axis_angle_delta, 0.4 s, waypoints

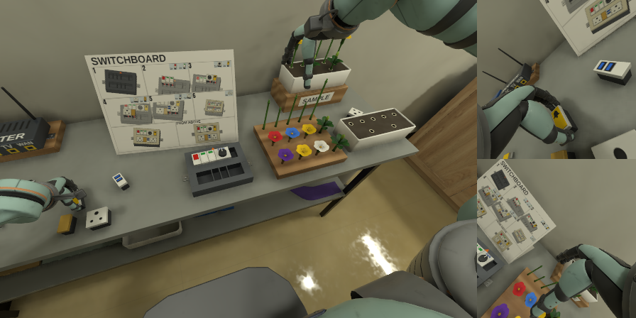R 487 -277 326, 0 0 -100, 100 0 0, 81, tips 13 -10 103, 18 89 104, 3 90 105. L 492 313 31, 0 1 -100, -96 -28 0, 48, tips 13 -10 105, 18 -70 106, 4 -71 105. Base. Camera 137 -25 553, 56 -21 -80, -30 -95 4

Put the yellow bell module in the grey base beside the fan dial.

right position: 0.0 -0.1 0.0
left position: 0.0 0.0 0.0; rotation: -0.52 0.14 -0.84 0.9; gripper: 4.0; thumb: 0.0 -0.2 0.0; index: 0.0 0.6 0.0; middle: 0.0 0.5 0.0
base: 0.0 0.0 0.0
